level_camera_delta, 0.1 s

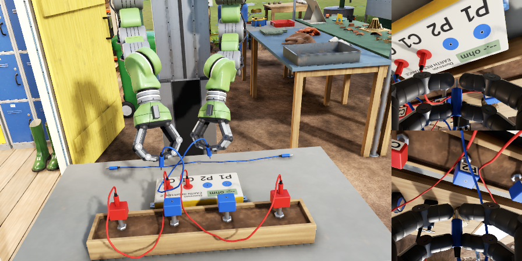R -114 423 725, 14 86 -50, 92 7 38, 4, tips 18 -10 130, 18 10 130, -18 12 131, -18 -12 131. L 15 484 872, -16 85 -50, 92 -6 -39, 4, tips 18 10 131, 18 -10 131, -18 -12 131, -18 12 131. Base. Camera 651, -3 43 90, 100 6 0

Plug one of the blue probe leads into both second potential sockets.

R513535489491508490499t500500500i500500500m500489493r500512493 L492536494492493510501t500500500i500500500m500513493r500488494 B500500500
